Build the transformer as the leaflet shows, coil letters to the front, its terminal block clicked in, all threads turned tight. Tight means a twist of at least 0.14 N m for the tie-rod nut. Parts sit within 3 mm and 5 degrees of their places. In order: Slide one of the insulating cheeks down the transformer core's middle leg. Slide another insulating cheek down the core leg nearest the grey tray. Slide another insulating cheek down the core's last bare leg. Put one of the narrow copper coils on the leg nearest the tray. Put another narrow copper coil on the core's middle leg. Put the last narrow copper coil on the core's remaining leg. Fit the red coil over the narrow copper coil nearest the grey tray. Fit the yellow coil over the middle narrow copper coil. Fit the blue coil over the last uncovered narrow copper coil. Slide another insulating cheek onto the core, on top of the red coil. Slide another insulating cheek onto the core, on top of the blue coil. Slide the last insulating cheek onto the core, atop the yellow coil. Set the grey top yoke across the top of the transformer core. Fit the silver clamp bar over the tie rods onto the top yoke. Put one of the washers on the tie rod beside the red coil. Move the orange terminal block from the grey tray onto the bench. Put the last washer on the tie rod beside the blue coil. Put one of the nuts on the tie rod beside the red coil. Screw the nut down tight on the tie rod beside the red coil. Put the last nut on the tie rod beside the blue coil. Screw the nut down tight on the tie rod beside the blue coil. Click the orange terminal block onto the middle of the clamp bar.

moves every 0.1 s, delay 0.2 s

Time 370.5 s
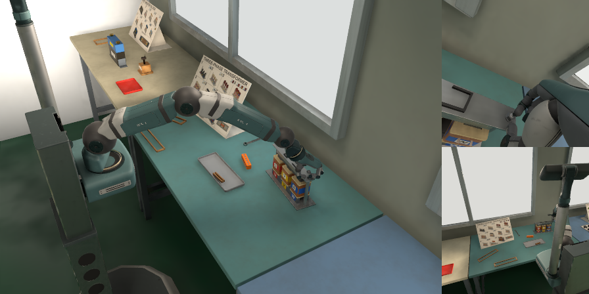C536 R578748539499600500600501500006t518531607i518562608m507543574e468660534

R503499506
R502500507501500500500t501502498i500501500
R501501508
R497501506
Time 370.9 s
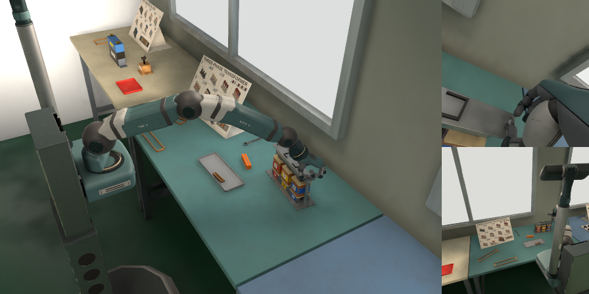C536 R580748540499600501600501501008t516530608i518562608m507543574e469663535

R494501503t502502498
R491500500t501501499
R490499498t500500501
R493500496
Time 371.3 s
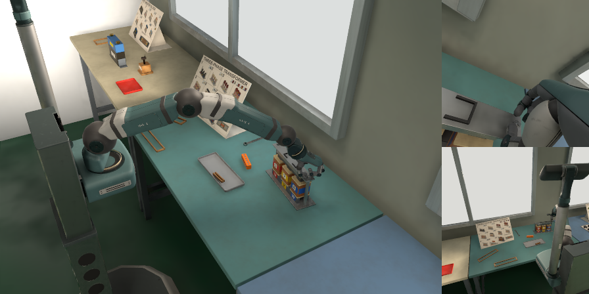C536 R579748543499600502600501501006t518531606i518562608m507543574e469662536

R496501493
R498501490499500500500
R499501489
R503501490i500495498
